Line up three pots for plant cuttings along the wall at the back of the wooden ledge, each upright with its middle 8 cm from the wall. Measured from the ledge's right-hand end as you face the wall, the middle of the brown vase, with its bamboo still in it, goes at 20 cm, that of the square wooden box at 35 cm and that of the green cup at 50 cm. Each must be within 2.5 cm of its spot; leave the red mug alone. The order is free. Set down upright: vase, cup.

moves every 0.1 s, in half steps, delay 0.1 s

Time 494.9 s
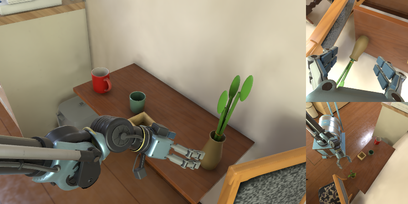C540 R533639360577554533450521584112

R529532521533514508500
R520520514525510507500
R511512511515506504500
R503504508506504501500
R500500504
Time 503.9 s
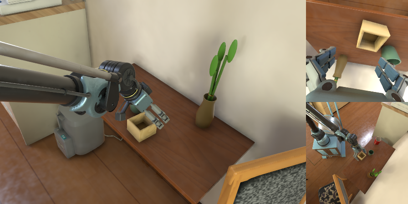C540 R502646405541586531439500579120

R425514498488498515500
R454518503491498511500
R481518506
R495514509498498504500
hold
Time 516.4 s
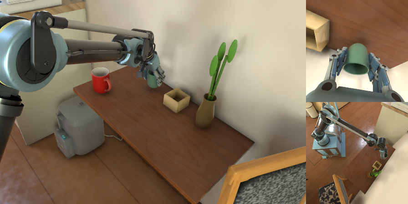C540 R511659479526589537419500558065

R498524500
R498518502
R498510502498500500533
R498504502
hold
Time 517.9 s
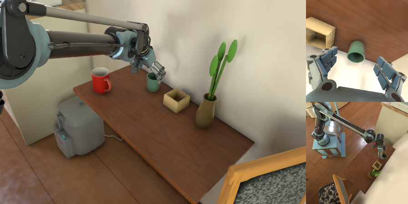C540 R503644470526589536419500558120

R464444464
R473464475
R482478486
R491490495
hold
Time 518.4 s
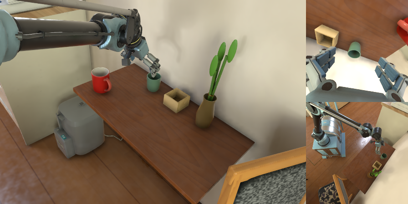C540 R497635463526589536419500558120

hold
hold
hold
hold
hold
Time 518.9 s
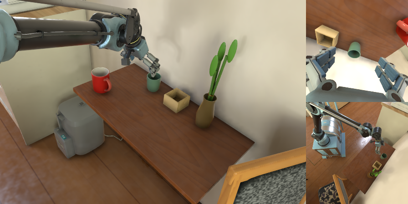C540 R497635463526589536419500558120

hold
hold
hold
hold
hold
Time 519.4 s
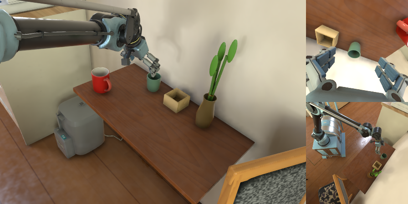C540 R497635463526589536419500558120

hold
hold
hold
hold
hold
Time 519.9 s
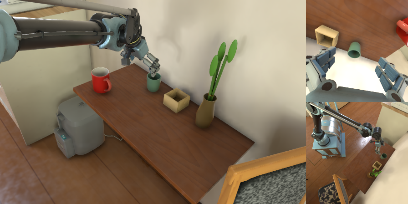C540 R497635463526589536419500558120

done
